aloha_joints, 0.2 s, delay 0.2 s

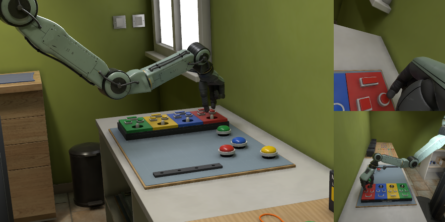R joints -30 41 67 21 -77 -34, 668 433 88, 0 0 -100, 43 90 1, 22, tips 20 28 149, 20 85 150, 8 52 89, -13 48 79. Torso joints 611. Base. Camera 678 -1611 572, -9 97 -24, 100 8 -5
[-0.516, 0.724, 1.165, 0.361, -1.344, -0.589, 0.19, 0.020, 0.028, 0.149, 0.020, 0.085, 0.150, 0.008, 0.052, 0.089, -0.013, 0.048, 0.079, 0.611, 0.000, 0.000, 0.000]

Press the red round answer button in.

[-0.510, 0.710, 1.142, 0.367, -1.318, -0.607, 0.19, 0.019, 0.028, 0.148, 0.020, 0.085, 0.150, 0.008, 0.052, 0.090, -0.013, 0.049, 0.079, 0.611, 0.000, 0.000, 0.000]
